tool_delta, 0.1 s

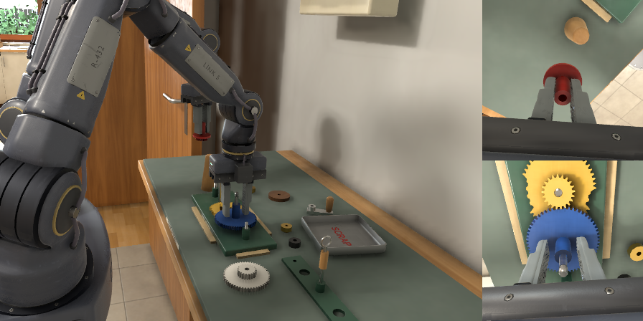R 7 386 813, 0 100 0, 94 0 34, 32. L -92 282 1087, 0 100 0, -64 0 -77, 17. Base. Camera 1330, 2 32 95, 100 -5 0

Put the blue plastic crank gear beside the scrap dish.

R500499503500500500500 L500500500500500500494
